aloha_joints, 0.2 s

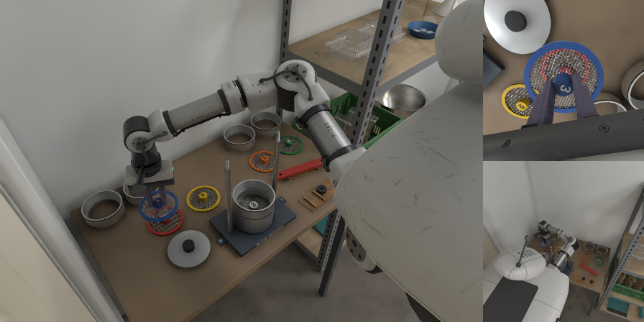R joints 23 108 -102 96 -73 76 95, 728 214 119, -1 1 -100, 44 90 0, 24. Torso joints 676. Base. Camera 120 394 809, 58 -44 -68, -62 -79 -2
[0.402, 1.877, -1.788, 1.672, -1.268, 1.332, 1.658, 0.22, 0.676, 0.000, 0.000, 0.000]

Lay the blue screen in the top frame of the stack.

[0.500, 1.892, -1.751, 1.747, -1.267, 1.347, 1.475, 0.00, 0.676, 0.000, 0.000, 0.000]
